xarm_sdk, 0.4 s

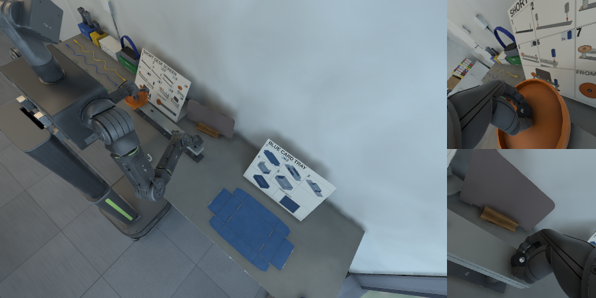R 403 -253 134, 0 0 -100, 97 -23 0, 21, tips 11 23 104, 19 58 105, 2 57 105, -8 34 53, -17 33 48. L 411 245 139, 0 0 -100, -42 -91 0, 22, tips 12 -23 104, 19 -57 105, 6 -57 105, -8 -34 52, -18 -33 47. Base. Camera -65 -666 1251, 44 21 -87, 62 -78 12
right.set_servo_cartesian([403.0, -253.2, 133.8, 179.9, -0.2, 76.5])
right.set_gripper_position(223)
right.move_thumb(11.1, 23.4, 104.1)
right.move_index(18.8, 57.7, 105.1)
right.move_middle(1.8, 56.7, 104.6)
right.move_ring(-7.9, 33.8, 52.7)
right.move_little(-17.5, 33.1, 48.1)
left.set_servo_cartesian([410.6, 245.0, 139.0, 179.8, 0.0, -24.9])
left.set_gripper_position(228)
left.move_thumb(12.0, -22.7, 104.1)
left.move_index(19.2, -57.1, 105.0)
left.move_middle(6.4, -56.7, 104.5)
left.move_ring(-8.2, -33.8, 52.5)
left.move_little(-17.6, -33.3, 47.3)
base.move(0.0, 0.0, 0.0)

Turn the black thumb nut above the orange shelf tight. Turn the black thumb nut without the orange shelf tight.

right.set_servo_cartesian([403.3, -253.1, 133.6, 179.9, 0.1, 40.2])
right.set_gripper_position(36)
right.move_thumb(18.3, 61.2, 84.0)
right.move_index(16.9, 36.6, 97.5)
right.move_middle(3.9, 37.7, 95.3)
right.move_ring(-7.9, 33.8, 49.8)
right.move_little(-17.3, 33.1, 45.7)
left.set_servo_cartesian([411.3, 245.6, 138.5, 180.0, -0.6, -80.1])
left.set_gripper_position(71)
left.move_thumb(17.1, -56.8, 87.6)
left.move_index(17.6, -39.9, 99.4)
left.move_middle(4.4, -39.7, 97.1)
left.move_ring(-8.2, -33.8, 49.8)
left.move_little(-17.4, -33.3, 44.7)
